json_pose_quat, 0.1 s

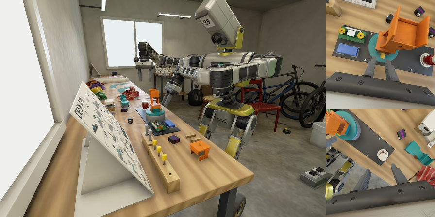R 355 -399 213, 1 1 -100, 55 -83 0, 58. L 369 -177 100, 48 -16 -86, -30 -96 1, 26. Base. Camera 916 471 352, -60 -73 -32, -77 64 -1
{"right": {"position": [0.355, -0.399, 0.213], "rotation": [0.001, -0.957, -0.289, -0.006], "gripper": 0.058}, "left": {"position": [0.369, -0.177, 0.100], "rotation": [0.044, 0.954, -0.143, 0.260], "gripper": 0.026}, "base": [0.000, 0.000, 0.000]}

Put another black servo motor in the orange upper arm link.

{"right": {"position": [0.400, -0.416, 0.182], "rotation": [0.001, -0.949, -0.316, -0.005]}, "left": {"position": [0.359, -0.137, 0.124], "rotation": [0.049, 0.964, -0.102, 0.239]}}
